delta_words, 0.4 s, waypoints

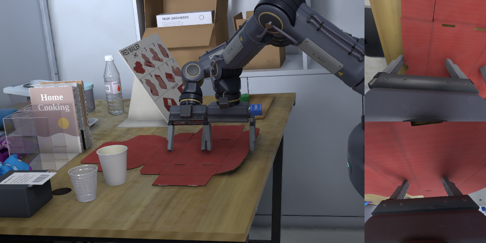R -39 528 1663, -16 81 -56, 96 0 -28, 90. L 83 518 1604, -3 100 0, -96 -3 28, 110. Base. Camera 1296, -3 26 96, 100 10 0

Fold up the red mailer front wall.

R right 2 down 13 near 2 tipaway 1 open 1 L left 14 up 31 away 5 tipaway 3 tipleft 6 B500500500
